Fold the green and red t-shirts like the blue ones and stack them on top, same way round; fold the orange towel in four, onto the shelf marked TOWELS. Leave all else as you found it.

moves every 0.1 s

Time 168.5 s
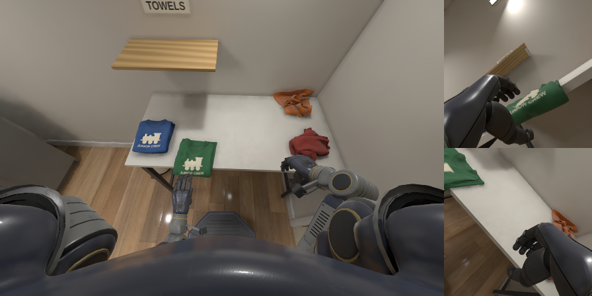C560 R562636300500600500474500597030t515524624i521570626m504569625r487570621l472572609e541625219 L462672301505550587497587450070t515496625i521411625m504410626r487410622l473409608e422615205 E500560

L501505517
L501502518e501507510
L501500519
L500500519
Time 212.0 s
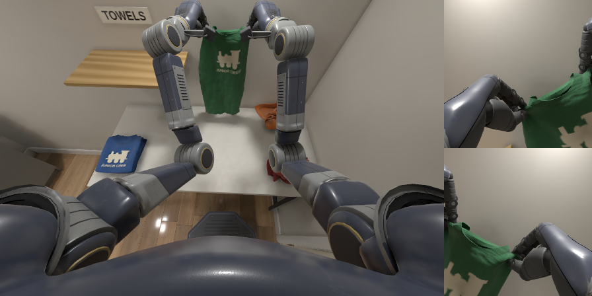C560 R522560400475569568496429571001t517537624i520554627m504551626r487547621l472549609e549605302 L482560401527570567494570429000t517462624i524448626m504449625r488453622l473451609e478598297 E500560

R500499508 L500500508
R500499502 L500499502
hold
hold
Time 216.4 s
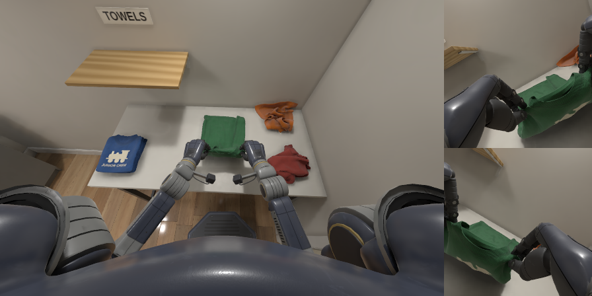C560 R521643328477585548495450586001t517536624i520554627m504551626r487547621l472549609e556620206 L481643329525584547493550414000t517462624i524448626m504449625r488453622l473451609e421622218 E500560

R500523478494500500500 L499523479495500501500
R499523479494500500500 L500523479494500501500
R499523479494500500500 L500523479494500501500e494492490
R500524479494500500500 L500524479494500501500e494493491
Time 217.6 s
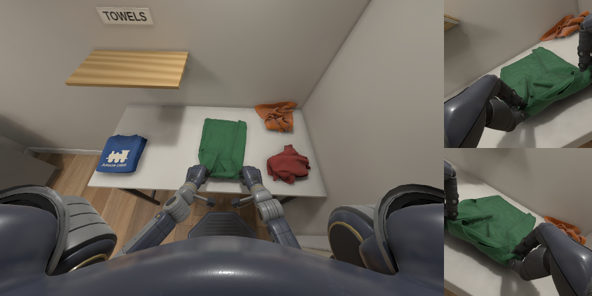C560 R521665309478592533495465594001t517536624i520553626m504551625r487547621l472549609e555611195 L481665309524592532492535407000t517462624i524448626m504449625r488453622l473451609e419615207 E500560

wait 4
R501500501
hold
hold
hold
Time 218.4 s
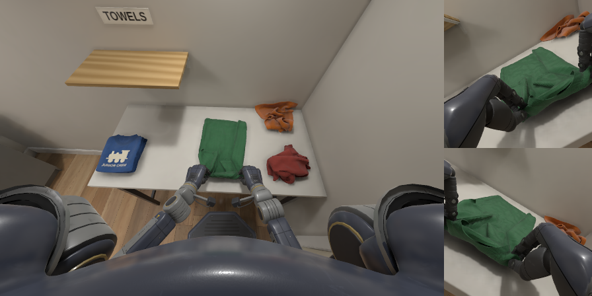C560 R521665309478592533495466594001t517536624i520553626m504551625r487547621l472549609e555611195 L481665310524592532492535407000t517462624i524448626m504449625r488453622l473451609e419615208 E500560

R500500497499500500500 L500501497499500500500
R499500494499501500500 L500501495499501500500
R498500490498502500500 L499501493498503501500
R497501486497503500500 L498501491497503501500
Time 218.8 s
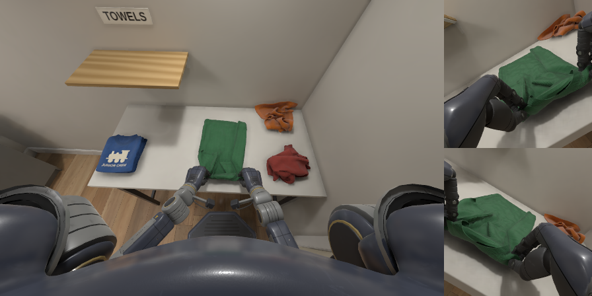C560 R520665306478593531497468595001t517536624i520553626m504551625r487547621l472549609e552609193 L481666307524593529489532406000t517462624i524449626m504449625r488453622l473451609e417614208 E500560

R497502484497504500500 L497501490497503500500
R497502484497504500500 L497501490497504500500
R497501485497503500500 L498502490497504500500
R498501486497503500500 L498502490497503501500
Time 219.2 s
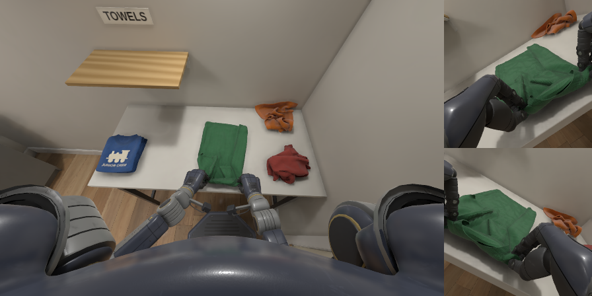C560 R519666299480594528502472596001t517536624i520553626m504550625r487547621l472549609e545603188 L480666303525594524484528405000t517462624i524449626m504449625r488453622l473451609e412612208 E500560

R499501489498503500500 L499501493498503501500
R499501492498502500500 L499501495498502500500
L500501497499501500500
hold
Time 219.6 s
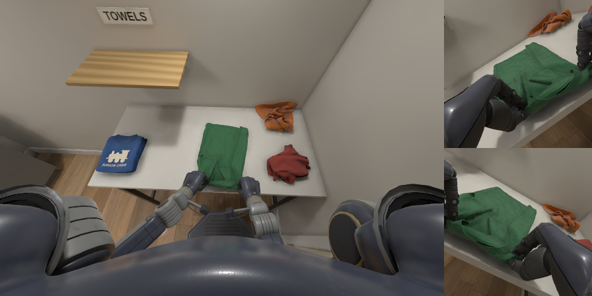C560 R519666296481595526505474596001t517536624i520553626m504550625r487547621l472549609e540599186 L480667301525594521481526405000t517462624i524449626m504449625r488453622l473451609e409610209 E500560

hold
hold
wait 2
L501500501
hold
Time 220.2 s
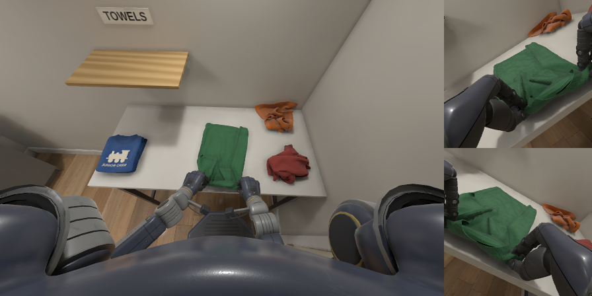C560 R519667296481595526505474597001t517536624i520553626m504550625r487547621l472549609e540599186 L480667301525594521481526405000t517462624i524449626m504449625r488453622l473451609e409610209 E500560

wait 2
Lt501476490i496515494m500506497r500498500l499498500
Lt500491496i497502498m500495499r499489501l498492501
Lt499510500i498485500m500484501r499479500l498478501
Lt499516500i500479499m500479500r500478500l500477500
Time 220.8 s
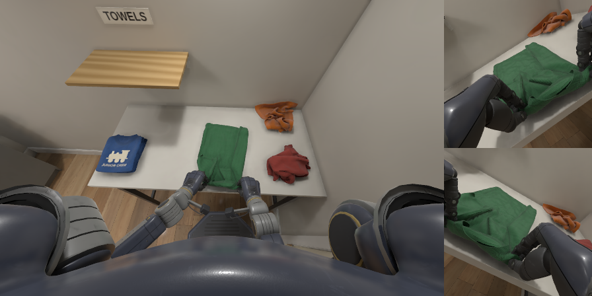C560 R519667296481595526505474597001t517536624i520553626m504550625r487547621l472549609e540599186 L480667301525594521481526405003t516463624i522446627m504444625r487443623l471442610e409610209 E500560

Lt499519501i499478498m500483500l501484499
Lt499512501i499488499r501492499l502493499
Lt500504500i499497500m500497500
hold
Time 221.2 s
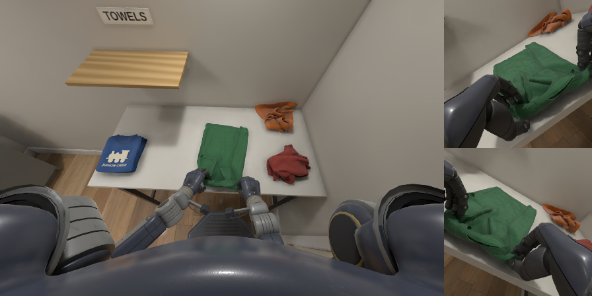C560 R519667296481595526505474597001t517536624i520553626m504550625r487547621l472549609e540599186 L480667301525594521481526405038t515480624i521427625m504427625r488427621l473426610e409610209 E500560

Lt500499500
Lt500499500m500501500
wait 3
L500499500
hold
L500499499
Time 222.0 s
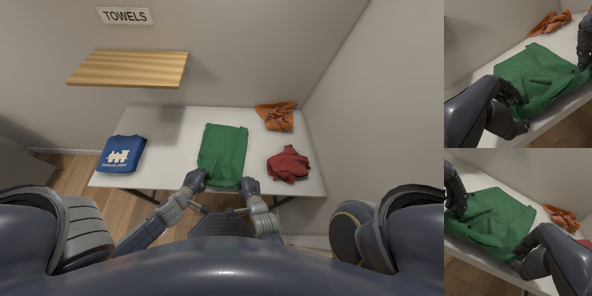C560 R519667296481595526505474597001t517536624i520553626m504550625r487547621l472549609e540599186 L480667301525594521481526405036t515479624i521428625m504428625r488427621l473426610e409610209 E500560

L500498499499500500500
L500496500498500500500
L499493500498500501500
L498490499498500501500
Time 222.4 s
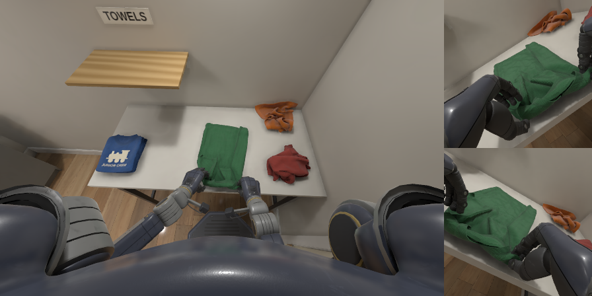C560 R519667296481595526505474597001t517536624i520553626m504550625r487547621l472549609e540599186 L479664301525595519481524405036t515479624i521428625m504428625r488427621l473426610e407610210 E500560

L497488499497501501500
L496488500497502501500
L495488501497504502500
L493486502497507504500
